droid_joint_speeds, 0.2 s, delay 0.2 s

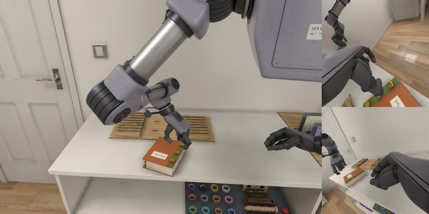R joints -35 -5 117 71 -66 -31, 212 -17 194, -19 83 -52, 92 34 20, 4, tips 15 37 125, 21 57 125, 5 57 125, -12 57 122, -30 58 110. L joints -32 40 119 71 -84 -95, 182 321 155, 0 1 -100, 32 95 1, 32, tips 16 -14 111, 24 -78 111, 5 -44 72, -11 -40 65, -27 -38 58. Torso joints 753. Base. Camera -503 195 690, 85 24 -46, 26 -97 -2

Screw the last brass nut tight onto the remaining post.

[0.00, -0.01, 0.00, 0.00, 0.00, 0.00, 0.95, 0.000, 0.000, 0.000, 0.000, 0.000, 0.000, 0.000, 0.000, 0.000, 0.000, 0.000, 0.000, 0.000, 0.000, 0.000, -0.01, 0.02, 0.01, 0.01, 0.01, 0.01, 0.67, 0.000, 0.000, 0.000, 0.000, 0.000, 0.000, 0.000, 0.001, 0.006, 0.000, 0.000, 0.000, 0.000, 0.000, 0.000, 0.001, 0.000, 0.000, 0.00]
